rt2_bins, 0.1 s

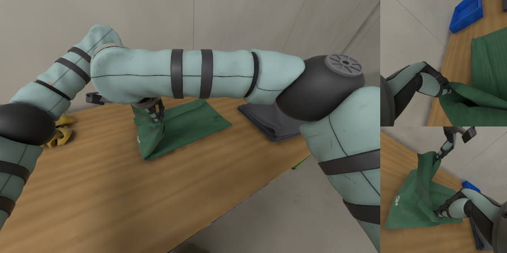R 527 107 187, 0 0 -100, 99 -15 0, 0, tips 11 39 105, 18 38 104, 1 45 107. L 754 205 188, 0 0 -100, -95 31 0, 0, tips 12 -31 105, 18 -42 106, 5 -43 106. Base. Head 0 28. Camera 231 2 443, 72 0 -70, 0 -100 0

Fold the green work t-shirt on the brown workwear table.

0 128 128 128 128 128 128 255 128 128 128 128 128 128 128 128 128 128 128 128 128 128 128 254 128 128 128 128 128 128 128 128 128 138 109 128 128 128
